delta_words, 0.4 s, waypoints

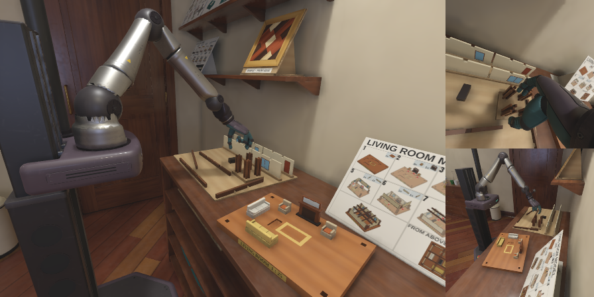R 80 310 955, 0 100 9, 100 -1 10, 59, tips 15 10 125, 23 84 126, 6 84 125, -10 40 66, -21 39 60. Base. Camera 460, 1 32 95, 100 -2 0

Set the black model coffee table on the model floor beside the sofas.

R left 11 down 17 away 111 tipnear 4 ccw 15 tipright 1 open 1t500500500i500500500m500500500r500500500l501500500 B500500500
